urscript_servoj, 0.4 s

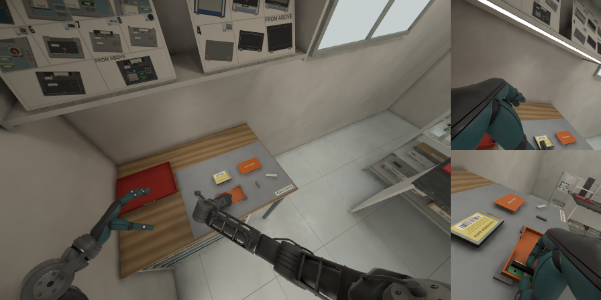R joints 13 -1 -37 76 -32 -101 129, 483 -130 11, 24 -3 -97, -1 -100 3, 10, tips 17 28 107, 18 64 109, 6 43 72, -10 40 64. L joints -1 4 10 129 58 -80 21, 458 136 340, 0 -84 -54, -99 8 -13, 96, tips 15 12 123, 21 -106 124, 4 -106 125, -13 -107 122. Torso joints 477. Base. Camera 227 -31 833, 55 -25 -80, -42 -91 0
servoj([0.2310, -0.0163, -0.6512, 1.3300, -0.5517, -1.7556, 2.2431]) # right
rq_move(227) # right
set_thumb([0.017, 0.028, 0.107]) # right
set_index([0.018, 0.064, 0.109]) # right
set_middle([0.006, 0.043, 0.072]) # right
set_ring([-0.010, 0.040, 0.064]) # right
servoj([-0.0197, 0.0671, 0.1820, 2.2490, 1.0133, -1.3968, 0.3614]) # left
rq_move(0) # left
set_thumb([0.015, 0.012, 0.123]) # left
set_index([0.021, -0.106, 0.124]) # left
set_middle([0.004, -0.106, 0.125]) # left
set_ring([-0.013, -0.107, 0.122]) # left
set_torso([0.477])
set_base([0.000, 0.000, 0.0000])

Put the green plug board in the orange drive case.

servoj([0.2447, -0.0058, -0.6739, 1.3084, -0.5239, -1.7508, 2.2671]) # right
rq_move(230) # right
set_thumb([0.017, 0.028, 0.106]) # right
set_index([0.018, 0.062, 0.108]) # right
servoj([-0.0192, 0.0669, 0.1816, 2.2498, 1.0130, -1.3974, 0.3628]) # left
